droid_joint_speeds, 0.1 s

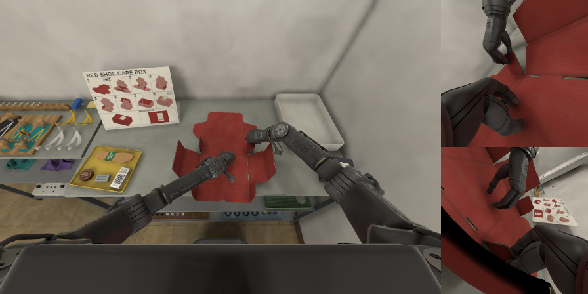R joints 40 29 -52 60 88 -44 -91, 591 -156 55, 38 2 -93, 9 99 6, 2, tips 13 30 105, 18 44 106, 3 44 105, -10 42 103, -23 44 91. L joints 25 12 -62 78 1 -41 37, 491 -45 18, 15 -8 -99, -85 50 -17, 28, tips 11 -20 104, 18 -61 105, 3 -60 106, -10 -61 102, -23 -63 92. Torso joints 854. Base. Head 0 56. Camera 121 0 713, 56 0 -83, 0 -100 0

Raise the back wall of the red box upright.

[-0.01, 0.10, -0.13, 0.32, -0.28, 0.10, 0.44, 1.00, 0.010, 0.090, -0.042, -0.004, -0.043, -0.022, 0.004, -0.019, -0.017, 0.000, -0.013, 0.001, 0.001, -0.015, -0.001, 0.00, 0.00, 0.00, 0.01, 0.00, 0.00, 0.00, 0.59, 0.011, 0.012, 0.006, 0.000, 0.000, 0.000, 0.000, 0.000, 0.000, 0.000, 0.000, 0.000, 0.000, 0.000, 0.000, 0.000, 0.000, 0.000, 0.00, 0.00, 0.00]
